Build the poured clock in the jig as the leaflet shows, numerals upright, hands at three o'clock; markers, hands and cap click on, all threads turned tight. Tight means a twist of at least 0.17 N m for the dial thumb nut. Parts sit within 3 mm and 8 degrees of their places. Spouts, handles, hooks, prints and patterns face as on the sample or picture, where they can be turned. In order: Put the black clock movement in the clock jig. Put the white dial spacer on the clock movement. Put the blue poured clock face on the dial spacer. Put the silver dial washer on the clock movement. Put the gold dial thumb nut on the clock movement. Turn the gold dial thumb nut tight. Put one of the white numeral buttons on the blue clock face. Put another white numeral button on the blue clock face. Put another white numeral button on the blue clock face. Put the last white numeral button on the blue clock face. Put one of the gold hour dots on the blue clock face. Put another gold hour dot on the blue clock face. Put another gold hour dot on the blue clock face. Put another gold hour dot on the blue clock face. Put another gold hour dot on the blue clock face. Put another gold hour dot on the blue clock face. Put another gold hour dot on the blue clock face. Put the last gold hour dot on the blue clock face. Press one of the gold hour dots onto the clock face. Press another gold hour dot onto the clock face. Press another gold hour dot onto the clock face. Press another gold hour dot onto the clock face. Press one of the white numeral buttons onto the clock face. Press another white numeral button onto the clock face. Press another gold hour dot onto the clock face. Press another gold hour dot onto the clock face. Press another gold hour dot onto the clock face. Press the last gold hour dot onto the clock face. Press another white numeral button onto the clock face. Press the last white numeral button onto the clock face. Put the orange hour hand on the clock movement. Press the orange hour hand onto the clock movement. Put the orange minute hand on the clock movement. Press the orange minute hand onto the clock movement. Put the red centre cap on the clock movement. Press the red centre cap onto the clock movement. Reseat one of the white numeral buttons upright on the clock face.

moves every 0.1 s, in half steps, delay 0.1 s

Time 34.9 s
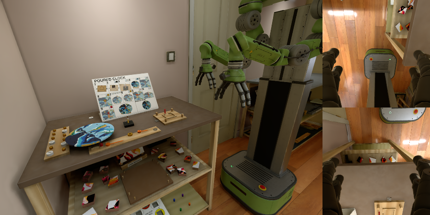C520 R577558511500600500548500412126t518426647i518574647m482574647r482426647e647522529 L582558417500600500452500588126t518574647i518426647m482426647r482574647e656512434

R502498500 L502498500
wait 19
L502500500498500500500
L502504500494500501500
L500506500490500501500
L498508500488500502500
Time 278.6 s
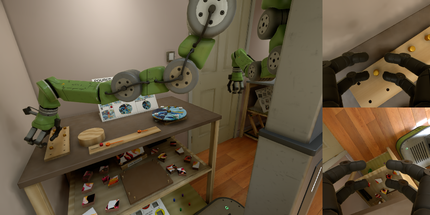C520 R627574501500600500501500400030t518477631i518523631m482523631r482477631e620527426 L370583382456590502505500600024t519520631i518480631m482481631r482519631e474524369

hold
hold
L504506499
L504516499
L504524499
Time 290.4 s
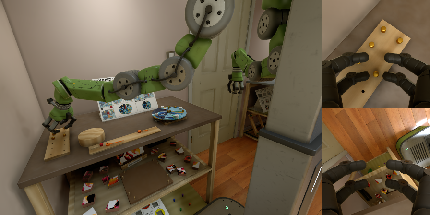C520 R627574501500600500501500400030t518477631i518523631m482523631r482477631e620527426 L368582411451585520539500592023t519520630i518480631m482481630r482519631e473525377

L504520499
L504522499
L502520500
L504520499
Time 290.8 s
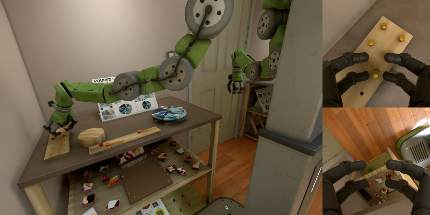C520 R627574501500600500501500400030t518477631i518523631m482523631r482477631e620527426 L368586411451585520539500592023t519520630i518480631m482481630r482519631e473526377

L502516500
L502510500
hold
hold
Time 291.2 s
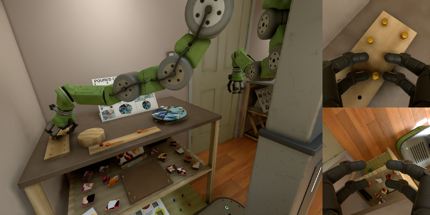C520 R627574501500600500501500400030t518477631i518523631m482523631r482477631e620527426 L368590411451585520539500592023t519520630i518480631m482481630r482519630e473527377

Lt500497500i500503500m500503500r500497500
Lt500495500i500505500m500505500r500495500
hold
Lt500496500i500505500m500505500r500495500
Li500504500m500504500
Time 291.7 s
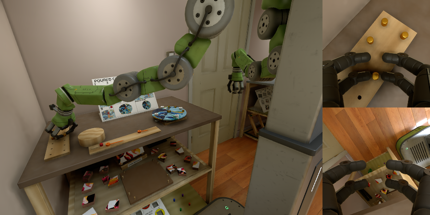C520 R627574501500600500501500400030t518477631i518523631m482523631r482477631e620527426 L368590411451585520539500592015t519515630i518484631m482484630r482515630e473527377

Lt500497500
Lt500500499i500503498m500503498r500497498
Lt500495496i500510494m500511494r500489494
L502496500t500491493i500517488m500517488r500482488
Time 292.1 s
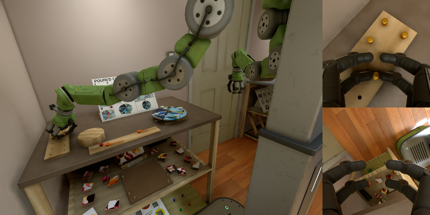C520 R627574501500600500501500400030t518477631i518523631m482523631r482477631e620527426 L368590411451585520539500592009t519513630i518488630m482487630r482513630e473527377

L502484500i500515490m500517489
L506470501t500496498i500507496m500516491r500484491
L519456505500502502500t500503505i500492506m500501502r500500502
L538452512503506504500
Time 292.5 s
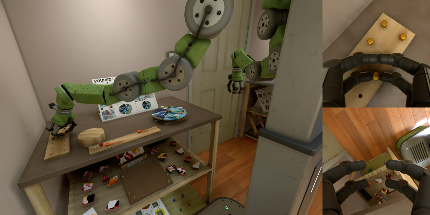C520 R627574501500600500501500400030t518477631i518523631m482523631r482477631e620527426 L368588411451585520539500592000t519508626i518496625m482488629r482512629e473527377

L564458525503512508500e562538493
L588468535505516509500e582550492
L601474540505518507500t500501500i500499500r500498499e585548489
L601474540505520507500m500502499
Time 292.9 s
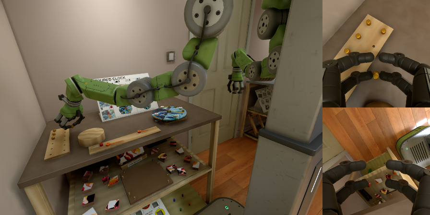C520 R627574501500600500501500400030t518477631i518523631m482523631r482477631e620527426 L381579417449582526546500589007t519511631i518489631m482487632r482513632e486534376

L601478541503522504500
L600480544500522500500m500502498r500497499
L598480546497522496500
L596482546495524493500m500503498
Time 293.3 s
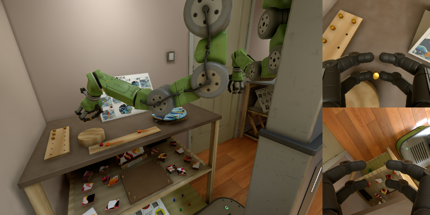C520 R627574501500600500501500400030t518477631i518523631m482523631r482477631e620527426 L400574425450579534557501582007t519512631i518489630m482487632r482513632e503540374

L596484548492526489500r500497498
L596486550488528486500
L595486553483528482500
L595486553481528483500r500497498
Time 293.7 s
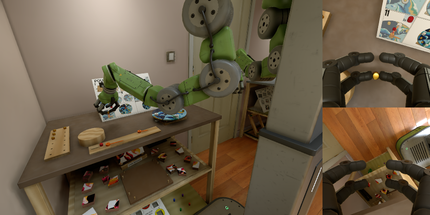C520 R627574501500600500501500400030t518477631i518523631m482523631r482477631e620527426 L424570437462584538572501569007t519512631i518489630m482487631r482513631e510539374

L597488552482528485500m500504498
L598490550482528485500
L600488544484528486500r500496498e510482525
L603486539484530490500e513488520
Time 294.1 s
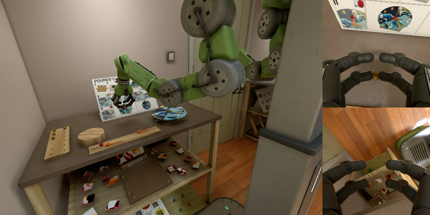C520 R627574501500600500501500400030t518477631i518523631m482523631r482477631e620527426 L445568448479593532585501553007t519512631i518489630m482487631r482513631e512534379

L606488531489530494500
L607488524493530495500m500504498
L609488514497530496500
L610488506502530498500m500505498
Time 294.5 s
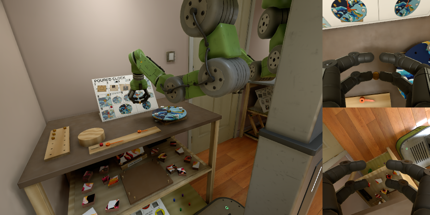C520 R627574501500600500501500400030t518477631i518523631m482523631r482477631e620527426 L464566454488596527593501536007t519512631i518489630m482487631r482512631e518532381

L609490498506530499500
L610490492510530499500
L609490484514530500500r500495498
L608490478518530499500e539520434
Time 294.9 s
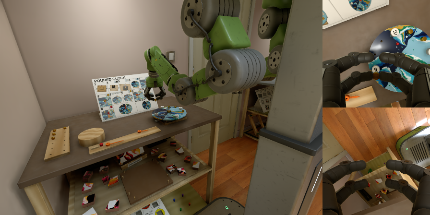C520 R627574501500600500501500400030t518477631i518523631m482523631r482477631e620527426 L491563455495595532599501512007t519512631i518489630m482488631r482513631e527533372

Re500504502 L607490474520530497500e534524430
L605492474519530495500
L594506478518526495500
Re500498500 L578524480514522496500m500505498e512530446
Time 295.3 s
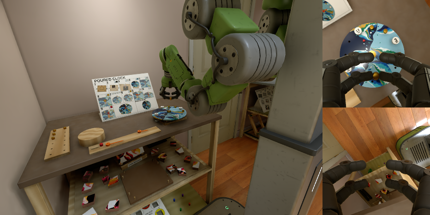C520 R627574501500600500501500400030t518477631i518523631m482523631r482477631e620527426 L514560451503589545600501491007t519512631i518489630m482488631r482512631e535538357

Re500496500 L554538486510516497500e508534458
L533550491506510497500
L516556496
L506556497502502498500r500494498
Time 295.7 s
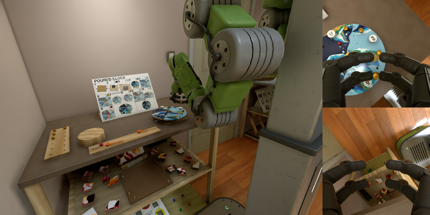C520 R627574501500600500501500400030t518477631i518523631m482523631r482477631e620527426 L527568448510585551598501479007t519512631i518489630m482488631r482512631e537543347

L502550498
L500538498
L500520498
hold
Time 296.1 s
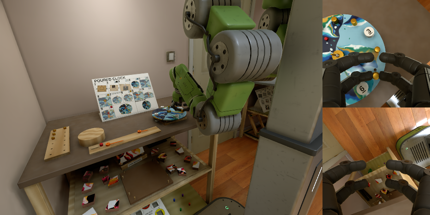C520 R627574501500600500501500400030t518477631i518523631m482523631r482477631e620527426 L527578448512585552598500478007t519512631i518489630m482488631r482512631e538546344

Lm500506497r500494497
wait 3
L499500496r500494496
L497500496
hold
